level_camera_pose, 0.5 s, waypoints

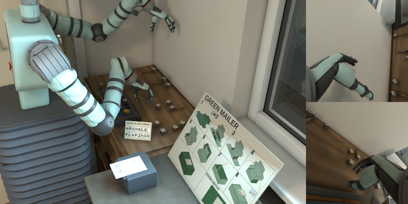R -49 856 1325, -1 100 -1, 100 1 -1, 30, tips 13 18 105, 20 60 105, 5 61 105. L 42 599 1529, 11 98 18, -97 7 21, 81, tips 12 10 103, 20 -89 104, 5 -89 105. Base. Camera 933, 0 55 84, 100 0 0
R488714581499600499600501499030t500500500i500500500m500500500 L510650632511598518403507521081t500500500i500500500m500500500 B500500500

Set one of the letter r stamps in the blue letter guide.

R518720594500600500585500447030 Lm500499500
